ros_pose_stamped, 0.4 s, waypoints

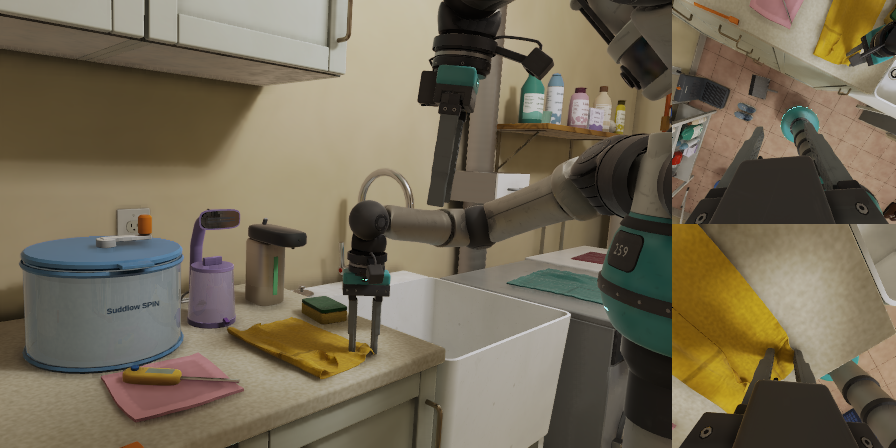R 388 -249 13, -1 0 -100, -100 -7 1, 27. L 312 35 312, 9 -2 -100, -25 -97 -1, 59. Camera 402 639 352, 5 -99 -13, -100 -5 4
right_pose: {position: {x: 0.3880, y: -0.2486, z: 0.0134}, orientation: {x: 0.730, y: -0.683, z: -0.002, w: 0.002}}
right_gripper: {position: 0.0269}
left_pose: {position: {x: 0.3125, y: 0.0355, z: 0.3117}, orientation: {x: 0.991, y: -0.127, z: 0.046, w: 0.003}}
left_gripper: {position: 0.0591}

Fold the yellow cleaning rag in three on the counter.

right_pose: {position: {x: 0.3939, y: -0.2475, z: 0.0094}, orientation: {x: 0.730, y: -0.683, z: -0.001, w: 0.005}}
right_gripper: {position: 0.0087}
left_pose: {position: {x: 0.3134, y: 0.0353, z: 0.3116}, orientation: {x: 0.991, y: -0.127, z: 0.045, w: 0.003}}
